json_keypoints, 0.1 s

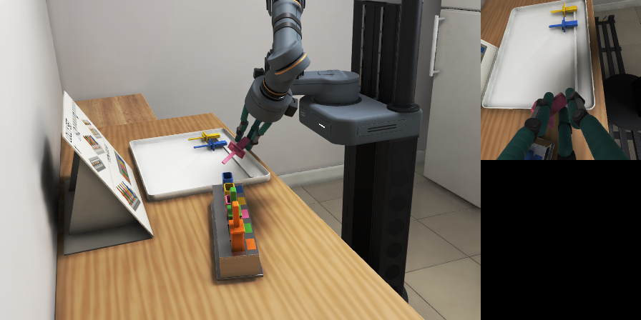R 399 148 136, 15 -61 -78, -77 -57 29, 25. Base. Camera 771 1317 568, -27 -89 -37, -95 30 -4
{"arm": {"points": [380.6, 221.2, 229.5, 416.6, 161.1, 129.4, 381.5, 135.4, 142.6]}, "base": [0.0, 0.0, 0.000]}

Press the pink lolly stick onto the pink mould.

{"arm": {"points": [378.5, 248.1, 234.2, 412.6, 173.2, 146.3, 398.6, 160.9, 153.6]}, "base": [0.0, 0.1, 0.000]}
